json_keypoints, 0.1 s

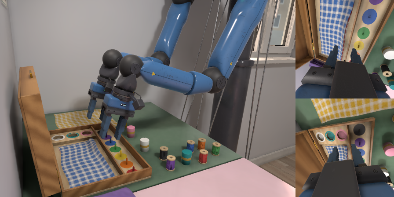R 599 4 93, 30 0 -95, -95 0 -30, 40. L 600 174 93, 30 0 -96, -96 0 -30, 40. Base. Camera 814 795 410, -46 -84 -29, -88 47 5
{"right": {"points": [563.3, 4.0, 208.0, 627.7, 4.1, 102.3, 570.3, 4.4, 84.5]}, "left": {"points": [564.3, 174.2, 207.2, 571.1, 173.7, 83.7, 628.5, 173.7, 101.4]}, "base": [0.0, 0.0, 0.000]}

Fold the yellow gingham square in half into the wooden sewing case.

{"right": {"points": [567.5, -41.7, 208.9, 626.5, -41.8, 100.1, 568.3, -41.6, 85.1]}, "left": {"points": [568.1, 128.7, 209.2, 568.8, 128.5, 85.5, 627.0, 128.4, 100.4]}}
